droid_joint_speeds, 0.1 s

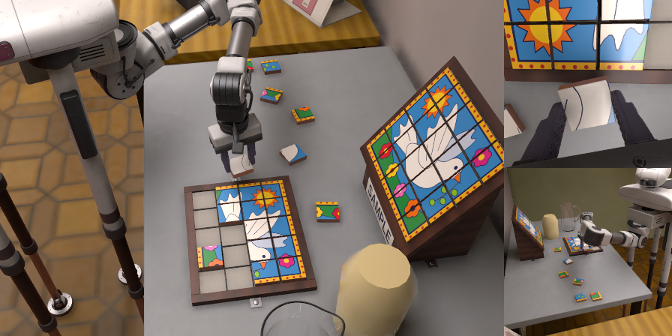R joints -10 108 80 133 74 87 -29, 428 -299 68, 7 -2 -100, -99 9 -7, 50. Torso joints 617. Base. Camera 89 -1083 960, 29 62 -73, 90 -43 -1

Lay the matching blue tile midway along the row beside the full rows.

[0.87, 0.05, 0.25, -0.50, 0.07, -0.04, 0.04, 0.58, 0.001, 0.000, 0.000, 0.00]
